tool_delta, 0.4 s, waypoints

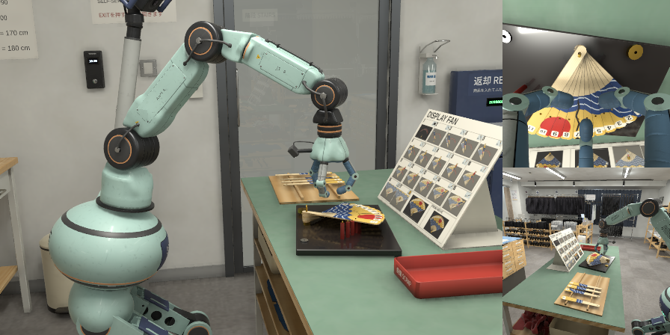R 185 361 1264, 1 100 2, 46 -2 89, 35, tips 0 -26 132, 22 13 133, -22 13 133. Base. Camera 452, -1 22 98, 100 3 0

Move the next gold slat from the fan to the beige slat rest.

R477463531501499508500t500500500i500500499m500500500 B499500500
